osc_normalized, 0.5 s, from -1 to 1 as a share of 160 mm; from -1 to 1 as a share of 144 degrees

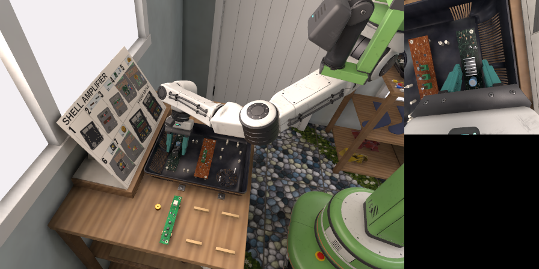R 823 223 30, -8 45 -89, 99 17 0, 48. Base. Camera 548 789 778, 21 -66 -72, -93 -37 7

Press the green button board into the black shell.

[0.001, 0.002, 0.093, 0.000, 0.000, 0.000, -0.02, 0.000, 0.000, 0.000]
